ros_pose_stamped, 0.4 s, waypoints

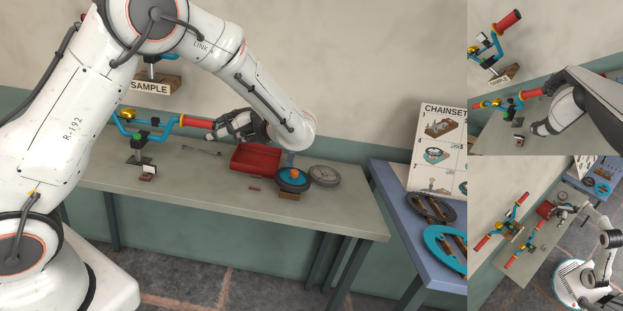R 619 34 997, -25 84 -49, 96 27 -4, 89, tips 21 5 177, 34 116 178, 9 114 178, -14 57 94, -30 55 85. Base. Camera -29 -403 1377, 74 42 -52, 54 -83 10
pose: {position: {x: 0.6194, y: 0.0338, z: 0.9968}, orientation: {x: -0.531, y: -0.680, z: -0.291, w: 0.413}}
gripper: {position: 0.0885}
thumb: {thumb_x: 0.0210, thumb_y: 0.0050, thumb_z: 0.1769}
index: {index_x: 0.0335, index_y: 0.1155, index_z: 0.1783}
middle: {middle_x: 0.0090, middle_y: 0.1141, middle_z: 0.1781}
ring: {ring_x: -0.0139, ring_y: 0.0572, ring_z: 0.0937}
little: {little_x: -0.0300, little_y: 0.0554, little_z: 0.0846}
base: {forward: 0.0000, left: 0.0000, turn_left: 0.000}

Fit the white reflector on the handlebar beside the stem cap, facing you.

pose: {position: {x: 0.5832, y: 0.0424, z: 0.9890}, orientation: {x: -0.551, y: -0.692, z: -0.278, w: 0.374}}
gripper: {position: 0.0560}
thumb: {thumb_x: 0.0213, thumb_y: 0.0208, thumb_z: 0.1770}
index: {index_x: 0.0335, index_y: 0.0950, index_z: 0.1784}
middle: {middle_x: 0.0089, middle_y: 0.0939, middle_z: 0.1781}
little: {little_x: -0.0305, little_y: 0.0553, little_z: 0.0847}
